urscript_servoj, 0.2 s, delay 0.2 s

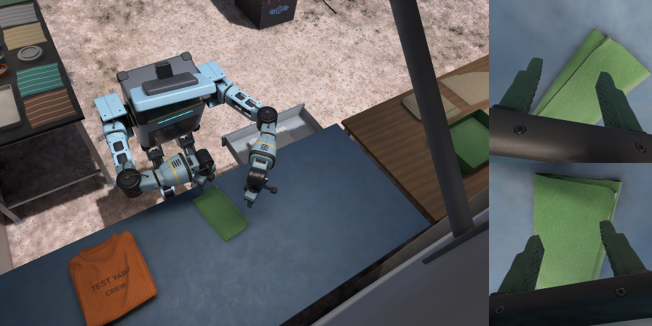R joints 109 13 -87 101 88 -93 59, 424 9 965, 0 0 -100, -48 88 0, 60. L joints 115 24 -94 70 93 -88 -102, 605 163 967, 0 0 -100, 54 -84 0, 57. Torso joints 442. Base. Camera 1153 -296 2323, -46 32 -83, 50 86 6
servoj([1.9104, 0.2242, -1.5225, 1.7621, 1.5281, -1.6179, 1.0349]) # right
rq_move(117) # right
servoj([1.9993, 0.4231, -1.6389, 1.2221, 1.6152, -1.5302, -1.7736]) # left
rq_move(123) # left
set_torso([0.442])
set_base([0.000, 0.000, 0.0000])

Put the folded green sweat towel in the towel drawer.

servoj([1.8296, 0.0725, -1.5813, 1.6371, 1.4384, -1.5630, 1.2786]) # right
servoj([1.9184, 0.3115, -1.6557, 1.1405, 1.5628, -1.4569, -1.9932]) # left
